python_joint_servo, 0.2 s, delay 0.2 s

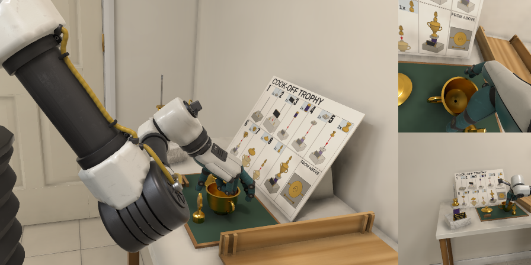R joints -9 35 104 -5 -91 112, 350 -512 67, 26 -4 -97, -18 -98 0, 96, tips 15 -12 123, 24 106 124, 6 107 125, -10 40 66, -22 39 60. Torso joints 426. Base. Camera -458 -440 498, 94 -1 -34, 1 -100 6
arm.servo_j([-0.163, 0.619, 1.818, -0.082, -1.591, 1.961])
arm.gripper.move(0.096)
arm.move_thumb(0.015, -0.012, 0.123)
arm.move_index(0.024, 0.106, 0.124)
arm.move_middle(0.006, 0.107, 0.125)
arm.move_ring(-0.010, 0.040, 0.066)
arm.move_little(-0.022, 0.039, 0.060)
torso.move(0.426)
base.move(0.000, 0.000, 0.000)

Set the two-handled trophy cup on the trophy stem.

arm.servo_j([-0.159, 0.614, 1.806, -0.086, -1.583, 1.958])
arm.move_thumb(0.016, -0.013, 0.123)
arm.move_middle(0.007, 0.107, 0.125)
arm.move_ring(-0.010, 0.040, 0.065)
arm.move_little(-0.021, 0.039, 0.059)
